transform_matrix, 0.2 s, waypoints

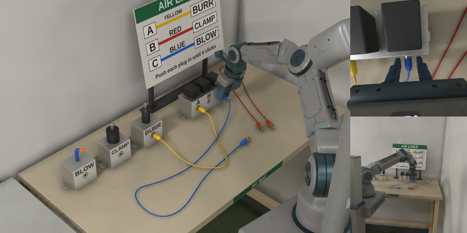R 749 -233 898, 30 4 -95, 14 -99 0, 32. Base. Camera -624 1026 2147, 65 -48 -59, -60 -80 0
matrix: 0.944 0.143 0.297 0.749 0.137 -0.990 0.040 -0.233 0.300 0.003 -0.954 0.898; gripper: 0.032
base: 0.000 0.000 0.000

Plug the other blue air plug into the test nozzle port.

matrix: 0.944 0.136 0.301 0.731 0.130 -0.991 0.038 -0.231 0.303 0.004 -0.953 0.925
base: 0.000 0.000 -0.001
